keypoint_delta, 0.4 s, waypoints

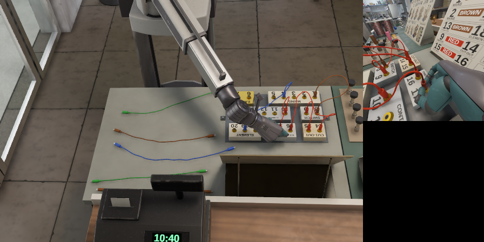R 263 1452 1157, 45 74 50, 65 11 -75, 0, tips 20 35 104, 19 59 103, 7 33 70, -8 28 64, -17 31 56. Base. Camera 1484, -7 76 64, 100 9 0

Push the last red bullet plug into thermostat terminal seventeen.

R501501502494500506506503492t498493500i498509503m500502509r499501506l500500506 B500500500
